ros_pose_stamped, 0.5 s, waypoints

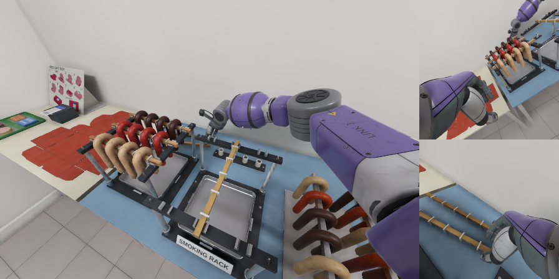R 683 -222 849, -5 38 -92, 87 -44 -23, 30, tips 15 24 125, 23 69 126, 6 69 126, -10 40 66. L 507 404 1118, 0 0 -100, -71 71 0, 30, tips 15 -24 125, 24 -69 125, 6 -69 125, -10 -40 66. Base. Camera 168 -31 1313, 71 -28 -64, -37 -93 0
right_pose: {position: {x: 0.6826, y: -0.2220, z: 0.8495}, orientation: {x: -0.845, y: -0.497, z: -0.075, w: 0.179}}
right_gripper: {position: 0.0297}
right_thumb: {thumb_x: 0.0153, thumb_y: 0.0244, thumb_z: 0.1250}
right_index: {index_x: 0.0234, index_y: 0.0689, index_z: 0.1257}
right_middle: {middle_x: 0.0060, middle_y: 0.0692, middle_z: 0.1257}
right_ring: {ring_x: -0.0100, ring_y: 0.0400, ring_z: 0.0657}
left_pose: {position: {x: 0.5074, y: 0.4038, z: 1.1181}, orientation: {x: 0.383, y: -0.924, z: 0.000, w: 0.001}}
left_gripper: {position: 0.0300}
left_thumb: {thumb_x: 0.0147, thumb_y: -0.0242, thumb_z: 0.1246}
left_index: {index_x: 0.0239, index_y: -0.0693, index_z: 0.1252}
left_middle: {middle_x: 0.0063, middle_y: -0.0692, middle_z: 0.1253}
left_ring: {ring_x: -0.0099, ring_y: -0.0400, ring_z: 0.0656}
base: {forward: 0.0000, left: 0.0000, turn_left: 0.000}

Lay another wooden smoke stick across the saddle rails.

right_pose: {position: {x: 0.6826, y: -0.2228, z: 0.8190}, orientation: {x: -0.845, y: -0.497, z: -0.073, w: 0.183}}
right_gripper: {position: 0.0296}
right_thumb: {thumb_x: 0.0152, thumb_y: 0.0245, thumb_z: 0.1250}
right_middle: {middle_x: 0.0060, middle_y: 0.0691, middle_z: 0.1257}
right_ring: {ring_x: -0.0100, ring_y: 0.0401, ring_z: 0.0653}
left_pose: {position: {x: 0.5076, y: 0.4038, z: 1.1180}, orientation: {x: 0.383, y: -0.924, z: 0.000, w: 0.001}}
left_thumb: {thumb_x: 0.0147, thumb_y: -0.0243, thumb_z: 0.1246}
left_index: {index_x: 0.0238, index_y: -0.0688, index_z: 0.1253}
left_middle: {middle_x: 0.0063, middle_y: -0.0689, middle_z: 0.1253}
left_ring: {ring_x: -0.0099, ring_y: -0.0400, ring_z: 0.0657}
base: {forward: -0.0001, left: 0.0001, turn_left: 0.000}
